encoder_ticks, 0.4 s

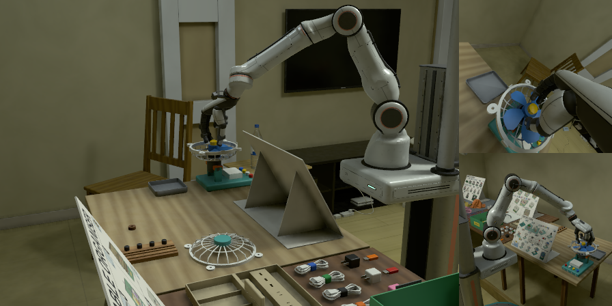R joints 29 20 103 -58 38 64, 590 -380 192, 1 -5 -100, 38 -92 5, 48, tips 22 32 177, 33 101 178, 9 101 178, -14 57 94, -30 55 85. Torso joints 583. Base. Camera 1097 1403 631, -29 -92 -26, -95 31 -1
2378,2277,3226,1392,2485,2779,48,22,32,177,33,101,178,9,101,178,-14,57,94,-30,55,85,583,0,0,2048

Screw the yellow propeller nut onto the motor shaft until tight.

2442,2249,3266,1675,2288,2402,48,22,31,176,33,101,178,9,101,177,-14,57,94,-30,55,85,583,0,0,2048
